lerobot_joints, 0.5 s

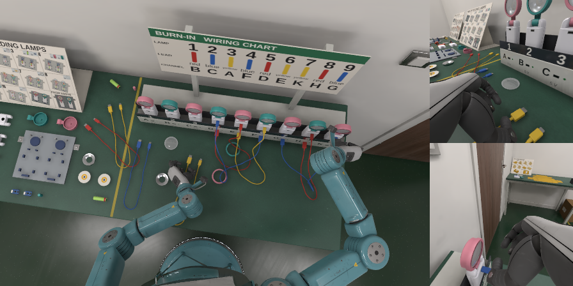R joints 51 73 -37 101 34 -99 139, 504 -578 219, 56 -15 -82, -38 -92 -9, 12, tips 17 28 106, 18 66 108, 6 44 74. L joints 45 3 -72 87 -14 -93 136, 526 -20 26, 50 -34 -80, -57 -82 0, 16, tips 17 -25 106, 17 -69 108, 6 -44 74. Torso joints 299. Base. Camera 274 -97 1357, 24 -4 -97, -13 -99 1
{"right_j1.pos": 51.4, "right_j2.pos": 72.8, "right_j3.pos": -37.4, "right_j4.pos": 101.4, "right_j5.pos": 33.6, "right_j6.pos": -99.4, "right_j7.pos": 139.4, "right_grip.pos": 13, "right_thumb_x.pos": 17.4, "right_thumb_y.pos": 27.8, "right_thumb_z.pos": 106.5, "right_index_x.pos": 17.6, "right_index_y.pos": 66.2, "right_index_z.pos": 107.8, "right_middle_x.pos": 6.3, "right_middle_y.pos": 43.8, "right_middle_z.pos": 74.3, "left_j1.pos": 45.2, "left_j2.pos": 2.9, "left_j3.pos": -72.0, "left_j4.pos": 87.4, "left_j5.pos": -13.9, "left_j6.pos": -93.4, "left_j7.pos": 135.8, "left_grip.pos": 17, "left_thumb_x.pos": 17.0, "left_thumb_y.pos": -25.0, "left_thumb_z.pos": 106.2, "left_index_x.pos": 17.5, "left_index_y.pos": -68.8, "left_index_z.pos": 107.7, "left_middle_x.pos": 6.5, "left_middle_y.pos": -43.5, "left_middle_z.pos": 73.9, "t1.pos": 299.2, "forward.pos": 0.0, "left.pos": 0.0, "turn_left.pos": 0.0}

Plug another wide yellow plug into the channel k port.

{"right_j1.pos": 51.3, "right_j2.pos": 72.7, "right_j3.pos": -37.5, "right_j4.pos": 101.3, "right_j5.pos": 33.5, "right_j6.pos": -99.4, "right_j7.pos": 139.4, "right_grip.pos": 13, "right_thumb_x.pos": 17.5, "right_thumb_y.pos": 27.7, "right_thumb_z.pos": 106.5, "right_index_x.pos": 17.5, "right_index_y.pos": 66.1, "right_index_z.pos": 107.7, "right_middle_x.pos": 6.2, "right_middle_y.pos": 43.7, "right_middle_z.pos": 74.8, "left_j1.pos": 47.0, "left_j2.pos": -1.3, "left_j3.pos": -74.7, "left_j4.pos": 74.6, "left_j5.pos": -12.9, "left_j6.pos": -86.3, "left_j7.pos": 140.5, "left_grip.pos": 17, "left_thumb_x.pos": 17.0, "left_thumb_y.pos": -24.8, "left_thumb_z.pos": 106.2, "left_index_x.pos": 17.5, "left_index_y.pos": -68.9, "left_index_z.pos": 107.7, "left_middle_x.pos": 5.7, "left_middle_y.pos": -43.5, "left_middle_z.pos": 74.0, "t1.pos": 300.0, "forward.pos": 0.0, "left.pos": 0.0, "turn_left.pos": 0.0}
